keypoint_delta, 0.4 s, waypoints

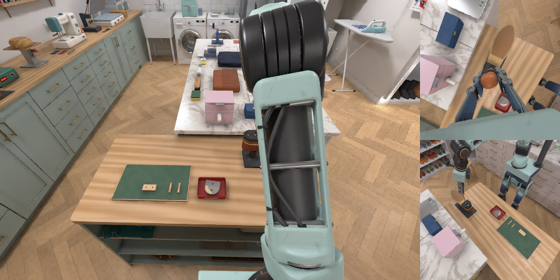R 208 421 631, 21 96 17, 62 1 -78, 31. Base. Camera 764, 0 69 72, 100 0 0

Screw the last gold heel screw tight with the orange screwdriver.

R524500485472501487448499565 B501501500
